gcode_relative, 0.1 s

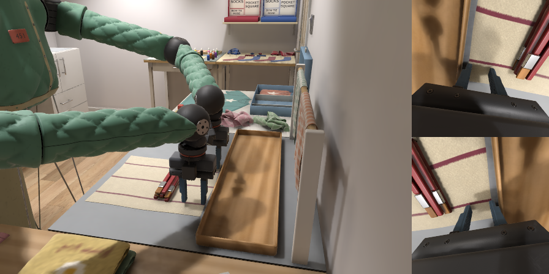R 754 -337 23, 0 0 -100, 99 -11 0, 40. L 776 -138 23, 0 -1 -100, -99 10 0, 38. Base. Camera 875 -1063 494, -11 92 -38, 99 12 -1

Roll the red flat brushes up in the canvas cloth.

T1 G91 G1 X-0.6 Y0.0 Z-2.1
T2 G91 G1 X-0.1 Y0.0 Z-2.0
